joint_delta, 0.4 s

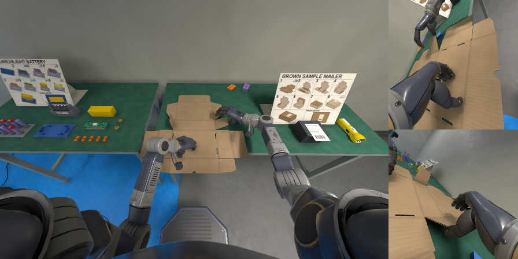R joints 36 42 -43 46 108 -62 -94, 633 -165 61, 35 54 -77, 42 64 64, 60, tips 15 9 125, 21 84 125, 4 84 125, -12 85 122, -28 87 109. L joints -43 5 30 102 21 -73 -45, 433 37 17, 11 2 -99, -56 82 -5, 60, tips 15 -9 124, 21 -84 125, 4 -85 125, -12 -85 122, -28 -87 109. Torso joints 594. Base. Head 0 53. Camera 106 -1 647, 61 0 -80, 0 -100 0

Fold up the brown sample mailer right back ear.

R444590372582360563755499t501500499r500500500 L524576507452468391507499t501500500i500501501m500500500r500500500 T499 E499500
